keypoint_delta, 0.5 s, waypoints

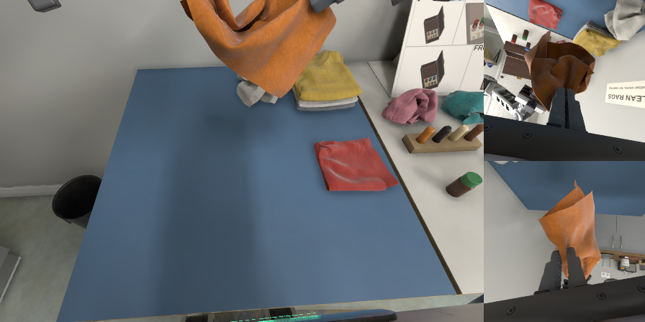R 107 136 374, -79 60 15, 7 33 -94, 11. L -76 106 359, 82 51 26, -31 0 95, 2. Base. Head -5 55. Camera 544, 0 82 57, 100 0 0

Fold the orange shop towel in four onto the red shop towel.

R487553509485487475484479484 L535440490450546514451549524 B500500500
